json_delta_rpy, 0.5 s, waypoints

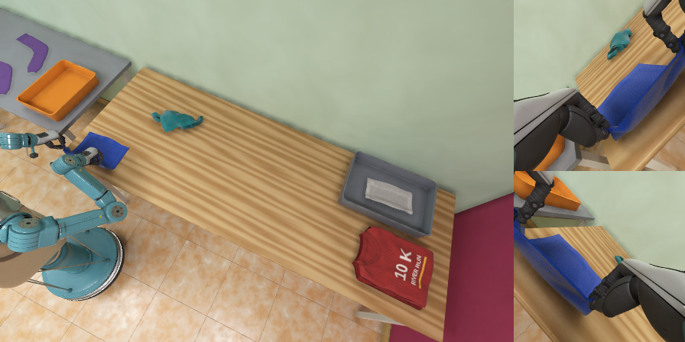R 485 -108 103, 5 1 -100, 99 15 6, 0, tips 13 37 124, 21 46 124, 4 49 125. L 477 102 104, 6 -1 -100, -99 9 -6, 0, tips 11 -38 124, 22 -49 125, 5 -51 126. Base. Camera 232 -999 1296, 43 12 -90, 42 -90 8

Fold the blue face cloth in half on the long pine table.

{"right": {"position": {"x": 34.3, "y": -1.8, "z": 0.1}, "rotation": {"roll": -1.1, "pitch": 8.2, "yaw": 0.1}, "thumb": {"thumb_x": 5.4, "thumb_y": 29.3, "thumb_z": -13.4}, "index": {"index_x": -2.8, "index_y": -17.1, "index_z": -9.7}, "middle": {"middle_x": 0.6, "middle_y": -8.0, "middle_z": -5.2}}, "left": {"position": {"x": 34.6, "y": 2.1, "z": 0.4}, "rotation": {"roll": 1.0, "pitch": 8.6, "yaw": 0.1}, "thumb": {"thumb_x": 7.4, "thumb_y": -27.6, "thumb_z": -12.1}, "index": {"index_x": -2.7, "index_y": 19.2, "index_z": -9.5}, "middle": {"middle_x": 0.1, "middle_y": 10.6, "middle_z": -5.9}}, "base": {"forward": 0.1, "left": -0.2, "turn_left": 0.0}}
